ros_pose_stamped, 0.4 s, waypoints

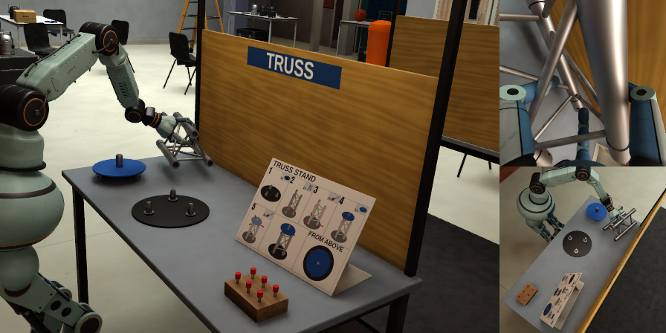R 681 68 871, 79 -38 -49, 0 -79 61, 62, tips 0 -47 144, 30 18 142, -29 18 141. Base. Camera -683 -1479 1484, 70 63 -33, 68 -73 6
pose: {position: {x: 0.6815, y: 0.0685, z: 0.8711}, orientation: {x: 0.851, y: 0.140, z: 0.414, w: 0.291}}
gripper: {position: 0.0620}
thumb: {thumb_x: 0.0000, thumb_y: -0.0472, thumb_z: 0.1443}
index: {index_x: 0.0305, index_y: 0.0183, index_z: 0.1422}
middle: {middle_x: -0.0289, middle_y: 0.0185, middle_z: 0.1413}
base: {forward: 0.0000, left: 0.0000, turn_left: 0.000}

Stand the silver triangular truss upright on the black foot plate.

pose: {position: {x: 0.6281, y: 0.0281, z: 0.8918}, orientation: {x: 0.825, y: -0.022, z: 0.482, w: 0.294}}
gripper: {position: 0.0471}
thumb: {thumb_x: 0.0000, thumb_y: -0.0222, thumb_z: 0.1402}
index: {index_x: -0.0028, index_y: 0.0015, index_z: 0.1287}
middle: {middle_x: 0.0008, middle_y: 0.0004, middle_z: 0.1299}
base: {forward: -0.0001, left: -0.0002, turn_left: 0.000}
